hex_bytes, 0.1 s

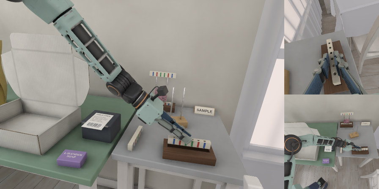R 161 313 484, 80 59 -11, -15 1 -99, 15. Camera 389, 2 34 94, 100 -5 0

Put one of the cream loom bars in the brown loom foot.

7E67F781E7F58137F0F08
